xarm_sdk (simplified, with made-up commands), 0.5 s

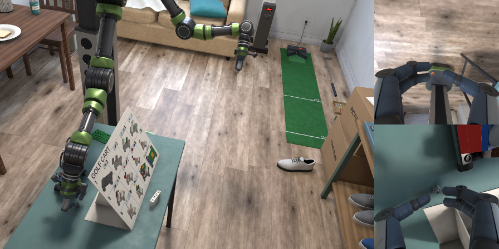R 182 -832 33, 1 11 -99, 9 99 11, 21, tips 0 -19 129, 12 18 130, -12 18 130. L 658 148 206, 0 0 -100, 5 -100 0, 20, tips 0 19 129, 12 -18 131, -12 -18 131. Base. Camera 699 -1509 1142, -13 75 -64, 96 25 10
right.set_servo_cartesian([181.6, -832.4, 33.1, 173.9, 0.2, 175.0])
right.set_gripper_position(139)
right.move_thumb(0.0, -19.4, 129.2)
right.move_index(11.5, 18.2, 130.4)
right.move_middle(-11.5, 18.5, 130.1)
left.set_servo_cartesian([658.3, 148.5, 205.9, 180.0, -0.1, 3.0])
left.set_gripper_position(136)
left.move_thumb(0.0, 19.1, 129.2)
left.move_index(11.5, -18.1, 130.8)
left.move_middle(-11.5, -18.1, 130.8)
base.move(0.0, 0.0, 0.0)

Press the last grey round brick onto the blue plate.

right.set_servo_cartesian([181.6, -832.5, 10.2, 173.9, 0.2, 175.0])
right.set_gripper_position(146)
right.move_thumb(0.0, -19.9, 129.1)
right.move_index(11.5, 18.8, 130.3)
right.move_middle(-11.5, 19.2, 129.9)
left.set_servo_cartesian([658.3, 148.3, 205.8, 180.0, 0.0, 3.0])
left.set_gripper_position(138)
left.move_thumb(0.0, 19.3, 129.3)
left.move_index(11.5, -18.4, 131.0)
left.move_middle(-11.5, -18.4, 131.0)
base.move(0.1, 0.0, 0.0)
